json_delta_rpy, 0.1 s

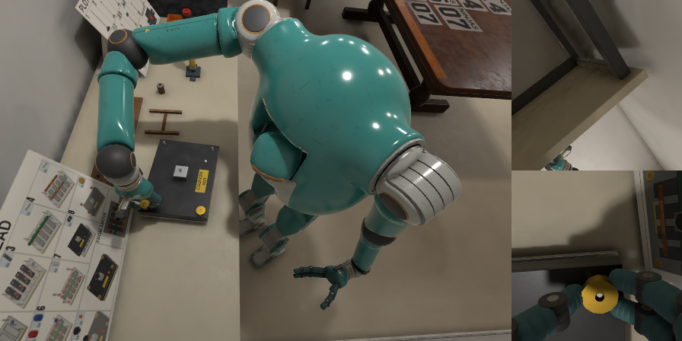R 444 -128 824, -1 0 -100, 79 -61 0, 17, tips 0 -17 145, 12 17 146, -12 17 146. L 102 323 610, 97 -19 14, 7 81 58, 126, tips 0 75 145, 12 -74 147, -12 -74 147. Base. Camera 398 233 1544, -35 -36 -86, -84 53 12

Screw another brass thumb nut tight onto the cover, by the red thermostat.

{"right": {"position": {"x": 0.6, "y": 0.5, "z": 0.0}, "rotation": {"roll": 0.0, "pitch": -0.2, "yaw": -12.1}, "grip": 0.01, "middle": {"middle_x": 0.0, "middle_y": 0.9, "middle_z": 0.5}}}
